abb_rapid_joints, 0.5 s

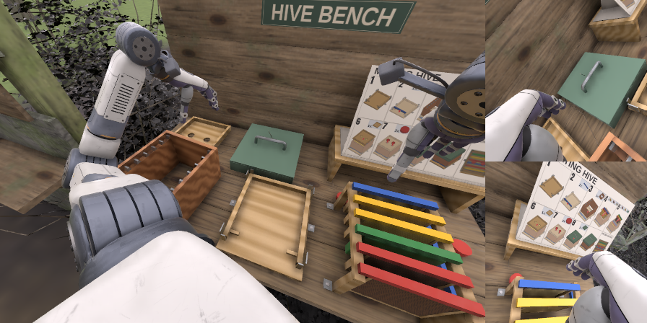R joints 105 15 -81 102 -110 97 -96, 519 36 328, 0 0 -100, 100 0 0, 96, tips 15 -12 123, 21 106 124, 4 106 125, -13 107 122, -28 104 102. L joints -23 64 69 118 82 -102 4, 343 523 294, 0 0 -100, -100 0 0, 96, tips 15 12 123, 21 -106 124, 4 -106 125, -13 -107 122, -28 -104 102. Torso joints 654. Base. Head 48 45. Camera 105 62 587, 47 52 -71, 74 -67 0
T_ROB_R: MoveAbsJ [105.4,15.1,-81.1,101.6,-109.9,96.8,-96.4], vmax, fine, tool0;
T_ROB_R: g_MoveTo 96.0;
T_ROB_R: Set_thumb [14.9,-12.0,123.1];
T_ROB_R: Set_index [21.1,105.6,124.2];
T_ROB_R: Set_middle [3.9,106.3,125.3];
T_ROB_R: Set_ring [-12.6,106.7,121.6];
T_ROB_R: Set_little [-28.1,104.3,102.2];
T_ROB_L: MoveAbsJ [-22.6,64.1,69.0,118.2,81.8,-102.0,3.8], vmax, fine, tool0;
T_ROB_L: g_MoveTo 96.0;
T_ROB_L: Set_thumb [15.0,12.0,123.1];
T_ROB_L: Set_index [21.1,-105.7,124.2];
T_ROB_L: Set_middle [4.0,-106.2,125.3];
T_ROB_L: Set_ring [-12.6,-106.9,121.5];
T_ROB_L: Set_little [-28.2,-104.4,102.2];
Set_torso [653.6];
Set_base [0.0,0.0,0.0];
Set_head [48.0,45.2];

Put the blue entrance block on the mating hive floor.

T_ROB_R: MoveAbsJ [105.3,15.3,-81.1,101.5,-110.0,96.7,-96.6], vmax, fine, tool0;
T_ROB_L: MoveAbsJ [-22.6,64.2,68.9,118.3,81.8,-101.9,4.1], vmax, fine, tool0;
Set_base [-22.7,42.9,-1.8];
